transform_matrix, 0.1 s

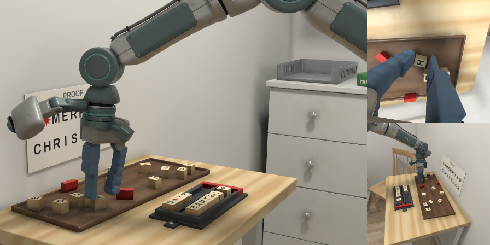R 670 297 44, 4 9 -99, 44 89 10, 30. Camera 57 1133 394, 44 -88 -20, -89 -45 1
matrix: -0.896 0.441 0.042 0.670 0.443 0.892 0.091 0.297 0.003 0.101 -0.995 0.044; gripper: 0.030

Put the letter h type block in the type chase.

matrix: -0.897 0.440 0.043 0.671 0.442 0.892 0.092 0.297 0.002 0.101 -0.995 0.032
